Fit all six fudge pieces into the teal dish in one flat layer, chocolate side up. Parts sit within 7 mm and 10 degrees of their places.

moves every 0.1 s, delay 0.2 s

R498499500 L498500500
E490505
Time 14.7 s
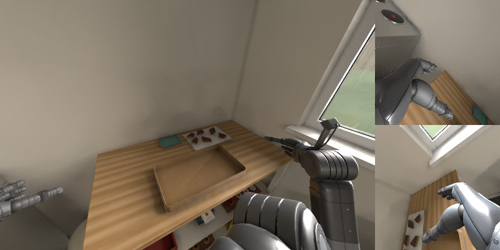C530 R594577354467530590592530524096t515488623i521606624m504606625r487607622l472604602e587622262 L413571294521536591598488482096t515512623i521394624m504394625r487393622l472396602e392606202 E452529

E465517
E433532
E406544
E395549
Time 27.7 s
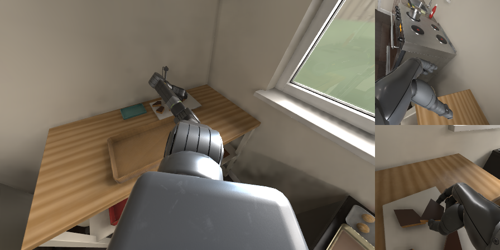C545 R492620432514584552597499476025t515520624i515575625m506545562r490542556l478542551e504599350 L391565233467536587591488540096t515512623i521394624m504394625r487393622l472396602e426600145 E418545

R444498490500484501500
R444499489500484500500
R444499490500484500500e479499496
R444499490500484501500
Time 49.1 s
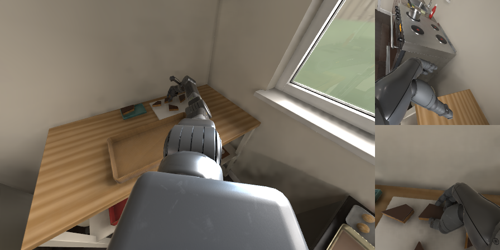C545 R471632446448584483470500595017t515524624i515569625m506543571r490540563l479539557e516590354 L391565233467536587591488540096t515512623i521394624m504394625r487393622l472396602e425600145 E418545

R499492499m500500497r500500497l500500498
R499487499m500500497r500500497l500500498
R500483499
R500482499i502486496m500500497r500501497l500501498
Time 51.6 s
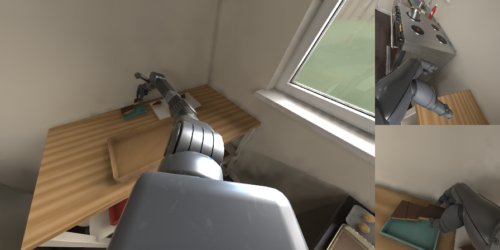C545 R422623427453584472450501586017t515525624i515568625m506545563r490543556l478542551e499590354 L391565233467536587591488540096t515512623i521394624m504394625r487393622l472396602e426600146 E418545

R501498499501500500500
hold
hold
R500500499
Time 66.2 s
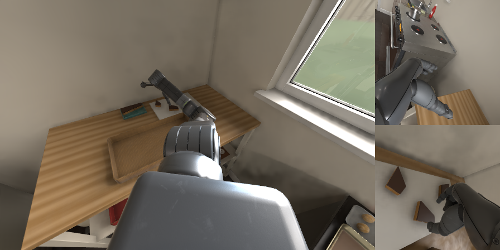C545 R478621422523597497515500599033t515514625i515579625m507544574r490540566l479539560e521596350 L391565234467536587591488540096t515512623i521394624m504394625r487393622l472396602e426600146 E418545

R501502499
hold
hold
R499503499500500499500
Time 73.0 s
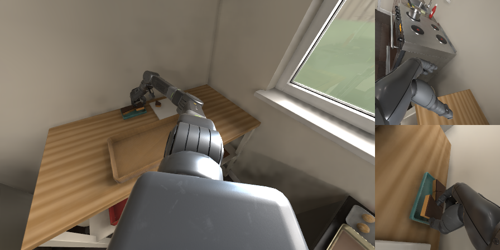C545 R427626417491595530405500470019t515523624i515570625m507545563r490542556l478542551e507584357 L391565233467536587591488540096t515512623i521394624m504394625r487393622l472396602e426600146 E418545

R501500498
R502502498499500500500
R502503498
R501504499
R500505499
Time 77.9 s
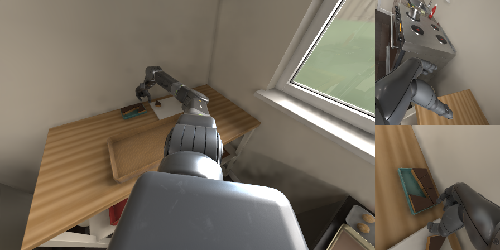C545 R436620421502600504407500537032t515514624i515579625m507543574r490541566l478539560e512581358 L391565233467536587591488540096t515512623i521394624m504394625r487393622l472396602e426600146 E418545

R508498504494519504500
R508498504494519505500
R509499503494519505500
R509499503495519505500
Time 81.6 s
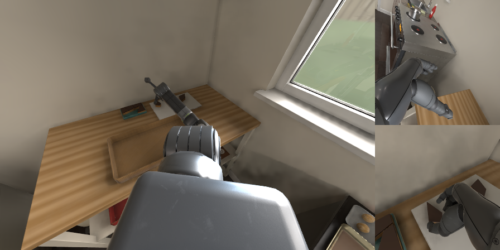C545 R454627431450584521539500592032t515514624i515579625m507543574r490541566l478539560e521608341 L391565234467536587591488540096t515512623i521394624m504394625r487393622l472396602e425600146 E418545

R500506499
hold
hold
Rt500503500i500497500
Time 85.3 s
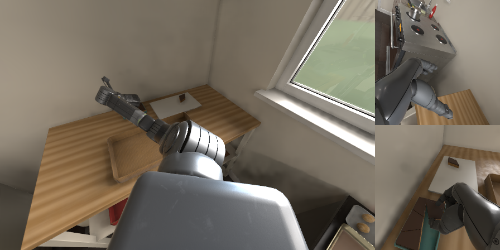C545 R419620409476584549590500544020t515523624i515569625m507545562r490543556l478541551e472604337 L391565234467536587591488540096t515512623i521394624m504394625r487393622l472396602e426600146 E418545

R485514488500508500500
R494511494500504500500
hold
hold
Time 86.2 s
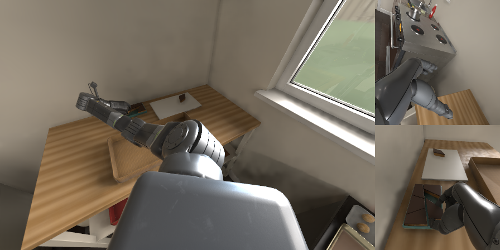C545 R408626402488584553597499524020t515523624i515569625m507545562r490542556l478541551e455597330 L391565234467536587591488540096t515512623i521394624m504394625r487393622l472396602e426600146 E418545

R502498499
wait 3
R501499499
R501501500
R501504500
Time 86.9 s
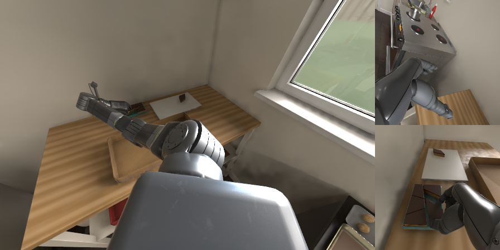C545 R408626402488584553597499524020t515523624i515569625m507545562r490542556l478541551e455597330 L391565234467536587591488540096t515512623i521394624m504394625r487393622l472396602e426600146 E418545

R501505499
R501505499
R500504500
R499503500
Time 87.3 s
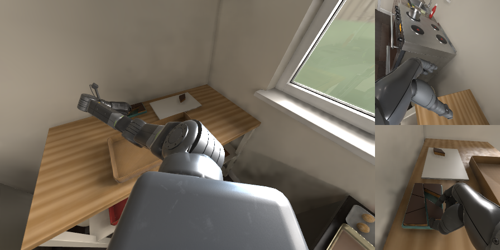C545 R408628403488584553597499524020t515523624i515569625m507545562r490542556l478541551e455597330 L391565234467536587591488540096t515512623i521394624m504394625r487393622l472396602e426600146 E418545

R499503500501500501500
R500504499
R499504498
R498503497
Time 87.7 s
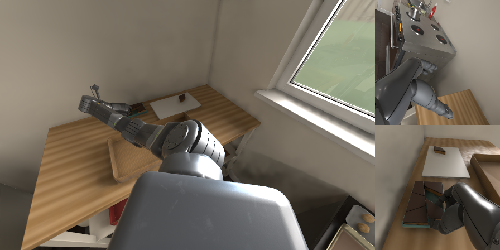C545 R408630403487584553597500524020t515523624i515569625m507545562r490542556l478541551e455597329 L391565234467536587591488540096t515512623i521394624m504394625r487393622l472396602e426600146 E418545

R498503498
R499504498
hold
R501498499
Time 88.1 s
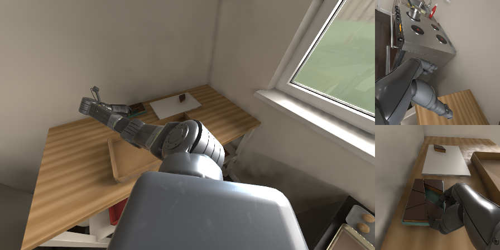C545 R407632403487584553597500524020t515523624i515569625m507545562r490542556l478541551e454597329 L391565234467536587591488540096t515512623i521394624m504394625r487393622l472396602e426600146 E418545

hold
hold
R501498499
hold
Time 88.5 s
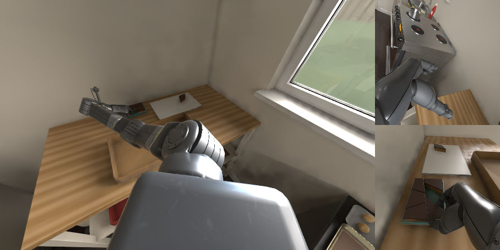C545 R407632403487584553597500524019t515523624i515570625m507545562r490542556l478541551e454597329 L391565234467536587591488540096t515512623i521394624m504394625r487393622l472396602e426600146 E418545

hold
Rt500512498i502488498l500501500
Rt500505499i501495499
Rt500499500i500500499l500499500
Ri500501500l500499500
Rt500498500i500501500
Rt500498500i500502500
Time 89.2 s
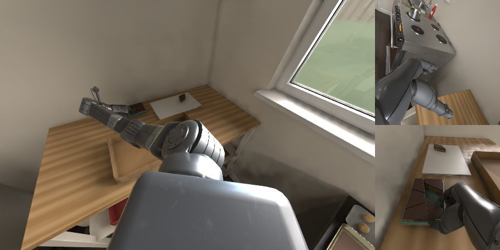C545 R407632403487583554597500524021t515522624i515571625m507545562r490543556l478542551e454597329 L391565234467536587591488540096t515512623i521394624m504394625r487393622l472396602e426600146 E418545

Rt500496500i500503500
hold
Rt500498500i500503500m500499504r500498502l501499502
Rm500499506r500498506l501499505
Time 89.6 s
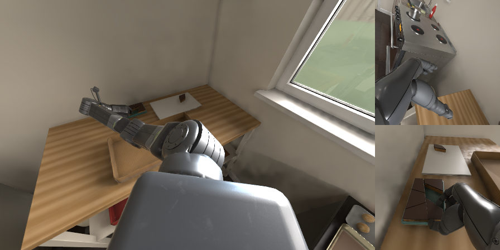C545 R407632403487583554597500524024t515520624i515573625m507545562r490543556l478541551e454597329 L391565234467536587591488540096t515512623i521394624m504394625r487393622l472396602e426600146 E418545

Rm500500506r500500505l501499504
R501491499t500494500i500506500m499500506r500500503
R501482499t500493500i500507500m499500505r500500502l500500502
R510473504500501500500m500499505r500500502
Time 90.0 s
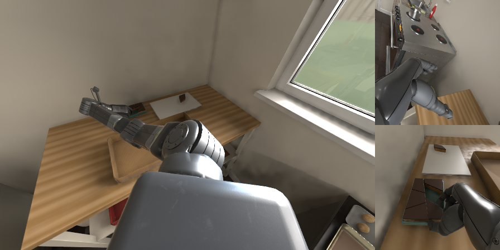C545 R407632403487583554597500524028t515517624i515576625m507544568r490541561l478540555e454597329 L391565234467536587591488540096t515512623i521394624m504394625r487393622l472396602e426600146 E418545

R523470512t500497500r500500502
R537474520500501500500r500500502l500500502
R546483525500501500500r500500502
R550492527500502500500r500500502
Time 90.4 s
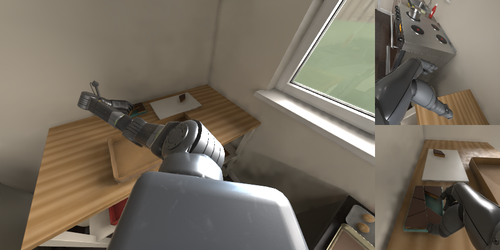C545 R411624405488584553597500523038t515511624i515583625m506544574r490541563l478540557e457597331 L391565234467536587591488540096t515512623i521394624m504394625r487393622l472396602e426600146 E418545

R550496527500502500500l501500501
R550497527500502500500r500499501
R551498527500502500500r500499501l501500501
R551498527500502499500
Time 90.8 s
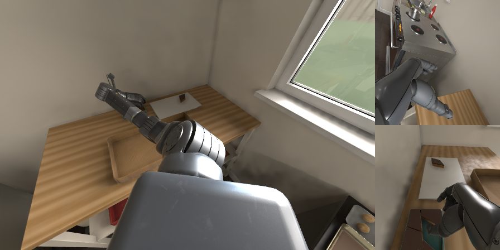C545 R427620414488584553598500521038t515510624i515583625m507543574r490541565l478540558e470601338 L391565234467536587591488540096t515512623i521394624m504394625r487393622l472396602e426600146 E418545

R551498527500502499500e535499515
R551498527500502500500
R550498527500502500500
R550499527500502500500
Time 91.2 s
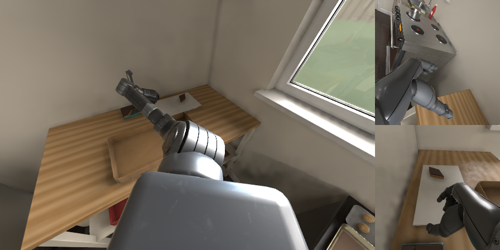C545 R447620425490584553598500519038t515510624i515583625m507543574r490540566l479539559e484602344 L391565234467536587591488540096t515512623i521394624m504394625r487393622l472396602e426600146 E418545

R550498527500502500500
R550499527500502500500
R551498527
R550500527501502499500
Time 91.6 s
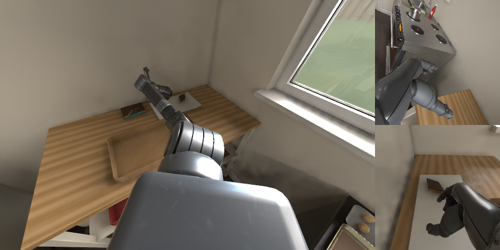C545 R469620437491584553599500516038t515510624i515583625m507543574r490540566l479539559e496601348 L391565234467536587591488540096t515512623i521394624m504394625r487393622l472396602e425600146 E418545

R547502525501502499500e520489508
R538506520500502500500
R527509514500502500500
R514508507
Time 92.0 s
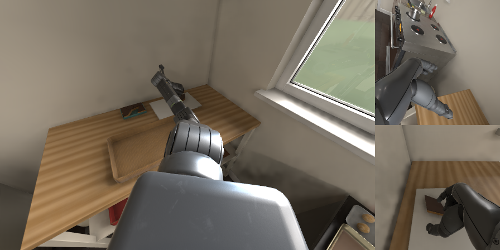C545 R487620447492584554599500514038t515510624i515583625m507543574r490540566l479539559e504598351 L391565234467536587591488540096t515512623i521394624m504394625r487393622l472396602e425600146 E418545

R505503502
hold
hold
hold
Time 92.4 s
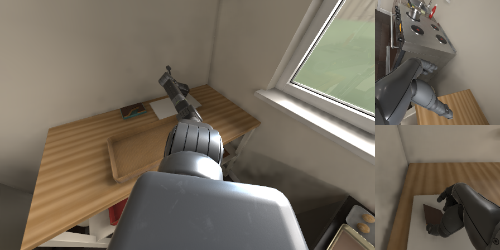C545 R496624452493584554599500513038t515510624i515583625m507543574r490540566l479539559e506596352 L391565233467536587591488540096t515512623i521394624m504394625r487393622l472396602e425600146 E418545

hold
hold
hold
R499499498
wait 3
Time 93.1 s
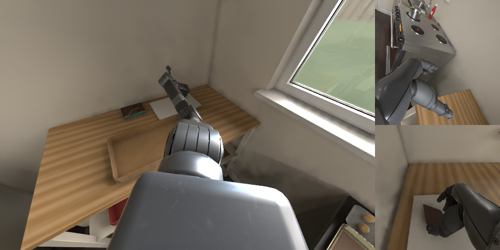C545 R496623452493584554599500512038t515510624i515583625m507543574r490540566l479539559e506596352 L391565233467536587591488540096t515512623i521394624m504394625r487393622l472396602e425600146 E418545

R500503499
R500507499
R499513499500499500500
R499515500
R500515499
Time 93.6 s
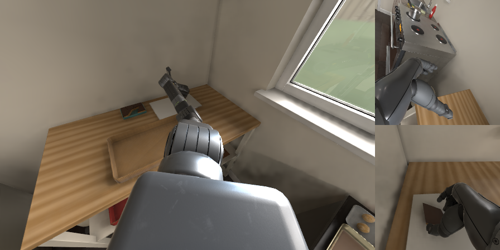C545 R496625452493584554599500512038t515510624i515583625m507543574r490540566l479539559e506597351 L391565233467536587591488540096t515512623i521394624m504394625r487393622l472396602e425600146 E418545

R500511499
hold
hold
hold
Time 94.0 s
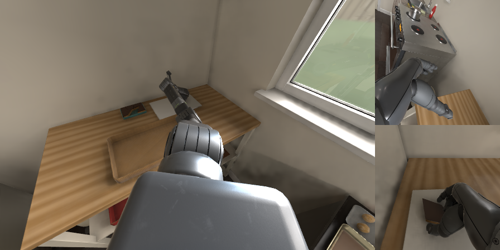C545 R496631452493584554599500513038t515510624i515583625m507543574r490540566l479539559e506598350 L391565233467536587591488540096t515512623i521394624m504394625r487393622l472396602e425600146 E418545

Rt500506500i500494500
Rt500511500i500488500
Rt500512500i500488500
R500499499t500502500i501498500
Rt501506499i502494499m500500498r500501498l500500498
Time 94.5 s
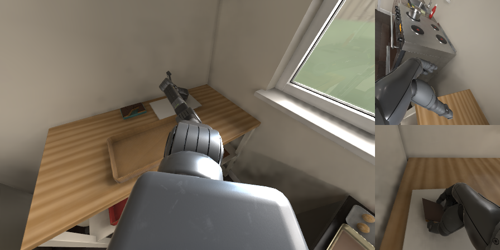C545 R496632452493584554599500513028t515517624i514575625m507543574r490540566l479539559e506598350 L391565233467536587591488540096t515512623i521394624m504394625r487393622l472396602e425600146 E418545

Rt501512498i502488498m500500497r500500497
R499498499t501513498i501487498m500500497l500500497
R499495499t501514498i501485498m500500497r500500497
R499490499t501515497i501486497m500500497r500500497l501501498
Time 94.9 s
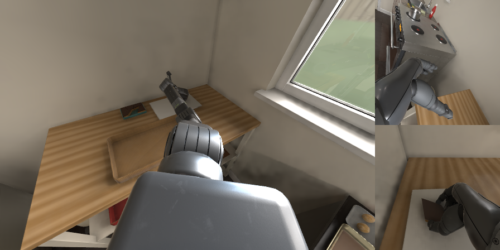C545 R496632452493584554599500513026t515518624i516574625m507544572r490540564l479540558e506598350 L391565233467536587591488540096t515512623i521394624m504394625r487393622l472396602e425600146 E418545

R500484499m500500497r500500497l501501498
R500481499m500500497r500500497l500501498
R500482499
R500487499m500500497r500501497l500500498
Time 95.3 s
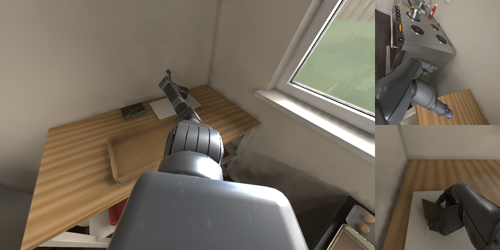C545 R496628452493584554599500513025t516519624i515573625m507544568r490540561l479540555e506598350 L391565233467536587591488540096t515512623i521394624m504394625r487393622l472396602e425600146 E418545

hold
Ri502486498m500500497l500501498
Rt500514498m500501498r499501499
hold
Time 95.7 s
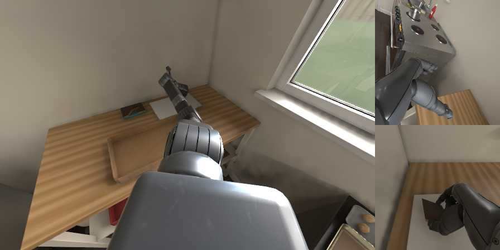C545 R496624452493584554599500513024t516519624i515573625m507544565r491541558l479541553e506597351 L391565233467536587591488540096t515512623i521394624m504394625r487393622l472396602e425600146 E418545

hold
R500498499501497500500t501514498i501486497m500501499r500501499l500500499
R500498499501493500500
R501499499500489500500
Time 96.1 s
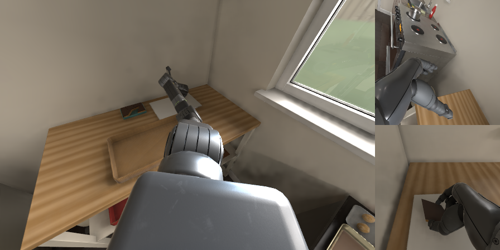C545 R496624452493584554599500513025t515519624i515573626m507545563r490542557l478542552e506597351 L391565233467536587591488540096t515512623i521394624m504394625r487393622l472396602e425600146 E418545

R502498499500485500500
R502498500500482500500
R502499500500481500500e523507493
R502498500500481500500
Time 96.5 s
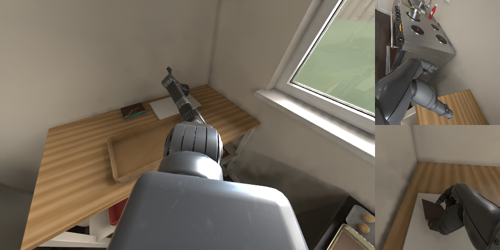C545 R496624452484584552595500530025t515519624i514573625m507545563r490542556l478542551e511600349 L391565233467536587591488540096t515512623i521394624m504394625r487393622l472396602e425600146 E418545

R502498500500481500500
R501498500501481500500
R501499500501481500500
R501499500500481500500
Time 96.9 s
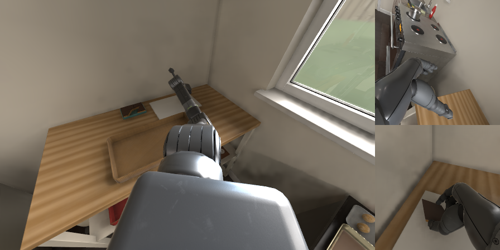C545 R496624452472584546586500551025t515519624i514573625m507545563r490542556l478542551e519602346 L391565233467536587591488540096t515512623i521394624m504394625r487393622l472396602e425600146 E418545

R501499501500481500500
R501499501500481500500
R501499501500481500500
R501499501500481500500e514491501
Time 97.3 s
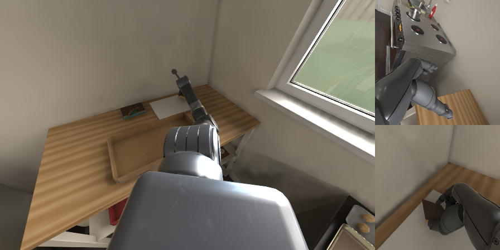C545 R496624453460584536567500574025t515519624i514573625m507545563r490542556l478542551e525603344 L391565233467536587591488540096t515512623i521394624m504394625r487393622l472396602e425600146 E418545

R501499501500481500500
R501499500500481501500
R500500500501481501500
R500500501501483500500
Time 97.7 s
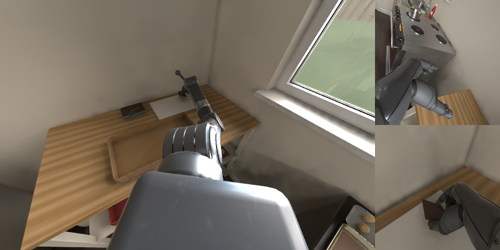C545 R496625453453584526548500588025t515519624i514573625m507545563r490542556l478542551e530600344 L391565233467536587591488540096t515512623i521394624m504394625r487393622l472396602e425600146 E418545

R500502501501485500500
R499507500500490500500
R499513499500495500500
R499513499
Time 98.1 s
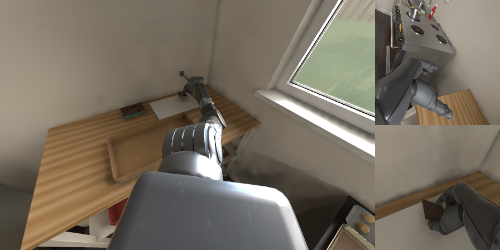C546 R494623452447584513523500597025t515519624i514573625m507545563r490542556l478542551e531593345 L392561231465536587590488541096t515512623i521394624m504394625r487393622l472396602e427597144 E418545

R500511499
R499505499
Rt502514497r500501500
hold
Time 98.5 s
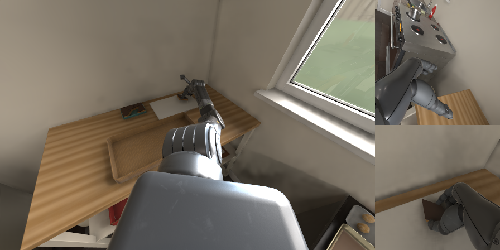C546 R494628452446584511520500598025t515519624i514573625m507545563r490542556l478542551e530594345 L392561231465536587590488541096t515512623i521394624m504394625r487393622l472396602e427597143 E418545

hold
Rt501507499i501493499
Rt499500500i500499500r500499500
Rt499499500i500501500
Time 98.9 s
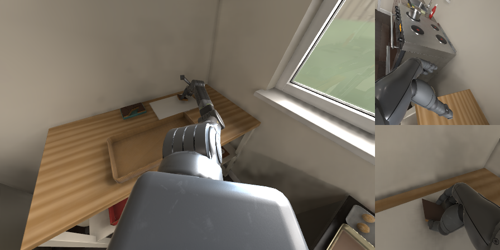C546 R494628452446584511520500598025t515519624i514573625m507545563r490543556l478542551e529594345 L392561231465536587590488541096t515512623i521394624m504394625r487393622l472396602e427597144 E418545

Rt499499500i500502500
Rt500499500i500502500
Rt500498500i500502500
Rt500494500i500505500m500499504r500499503l500499503
Rt500496500m500498507r500499504
Rm500498507r500497505l501498506
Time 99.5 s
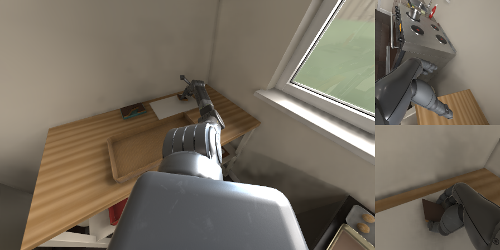C545 R496632453447584512522500598030t515516624i514577626m507545563r490542556l478542551e531598346 L391565233467536587591488540096t515512623i521394624m504394625r487393622l472396602e425600146 E418545

Rt501500500i501501500m500499507r500499506
R499493499t501496500i501505500l500500503
R499484499m500501503r500501503l500500502
R499479498500503500500r500500502l500500502
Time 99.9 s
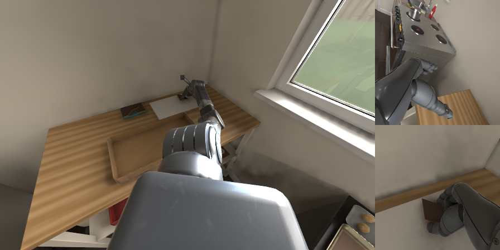C546 R494628452446584511521500598035t515512624i515581626m507543571r490540562l479539556e529594345 L392561231465536587590488541096t515512623i521394624m504394625r487393622l472396602e427597144 E418545

R499483498500511499500
R498489497500517499500m500500501
R497493497500520500500
R497496497500520500500
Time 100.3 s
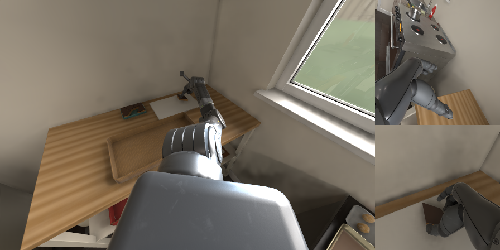C546 R494623452447584513524500597041t515509624i515585626m507544574r490540565l478540559e531594345 L392561231465536587590488541096t515512623i521394624m504394625r487393622l472396602e427597144 E418545

R497497497500521500500
R497498497500521500500e491504501
R497497497500521500500
R497497498500520500500
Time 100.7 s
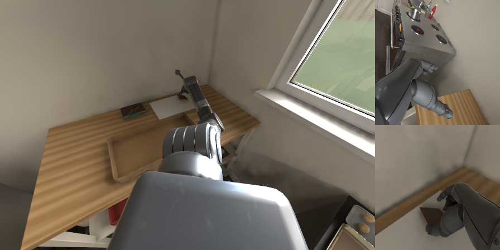C545 R496624453454584529553500585042t516508624i515585626m507544574r490540566l478540559e530601344 L391565233467536587591488540096t515512623i521394624m504394625r487393622l472396602e425600146 E418545

R496498498500520500500
R496499498500520500500
R497499498499520500500
R497498498499518500500
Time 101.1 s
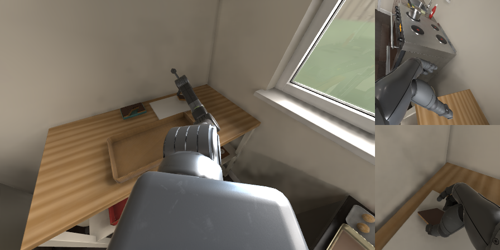C545 R496623453462584540572500569042t516508624i515585626m507544574r490540566l478540559e525602345 L391565233467536587591488540096t515512623i521394624m504394625r487393622l472396602e425600146 E418545

R498498498500514500500
R499499498500509499500
hold
R499498499
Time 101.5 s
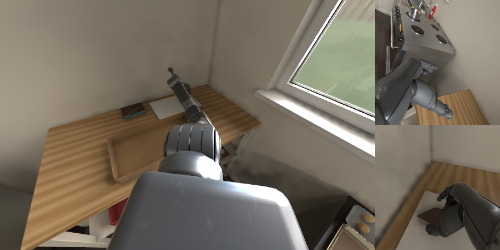C545 R495624452474584548589501546042t516508624i515585626m507544574r490540566l478540559e518601347 L391565233467536587591488540096t515512623i521394624m504394625r487393622l472396602e425600146 E418545

hold
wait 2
R500503500
R500507500500500501500
R500512500
